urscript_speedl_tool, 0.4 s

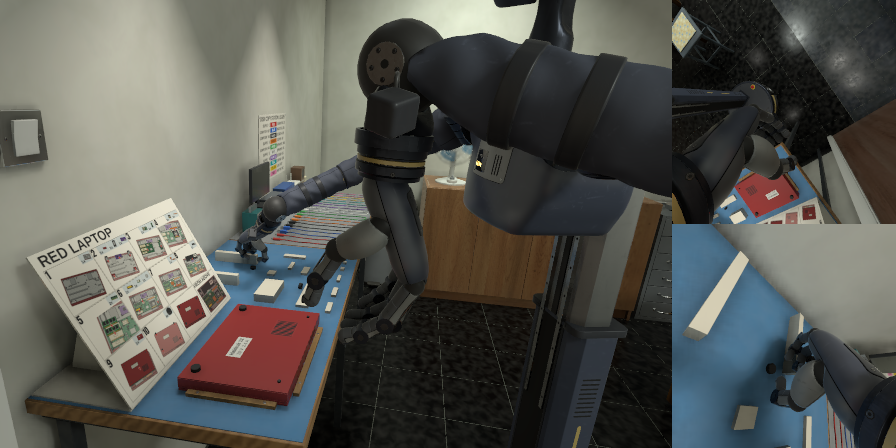R -236 497 1208, 12 96 25, -91 0 41, 16, tips 17 25 107, 17 68 108, 6 43 74, -10 41 66, -21 39 60. L 6 191 347, -63 77 10, -75 -64 13, 31, tips 15 -24 124, 21 -70 125, 4 -69 125, -12 -69 122, -28 -72 110. Base. Camera 522, 1 29 96, 100 -4 0

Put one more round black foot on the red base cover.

speedl(in_tool([0.005, -0.001, 0.013, 0.00, 0.00, 0.00]), a=5) # right
rq_move(211) # right
set_thumb([0.000, 0.000, 0.000]) # right
set_index([0.000, 0.000, 0.000]) # right
set_middle([0.000, 0.000, 0.000]) # right
set_ring([0.000, 0.000, 0.000]) # right
set_little([0.000, 0.000, 0.000]) # right
speedl(in_tool([0.000, 0.000, 0.000, 0.00, 0.00, 0.00]), a=5) # left
rq_move(173) # left
set_thumb([0.000, 0.000, 0.000]) # left
set_index([0.000, 0.000, 0.000]) # left
set_middle([0.000, 0.000, 0.000]) # left
set_ring([0.000, 0.000, 0.000]) # left
set_little([0.000, 0.000, 0.000]) # left
set_base([0.000, 0.000, 0.000])
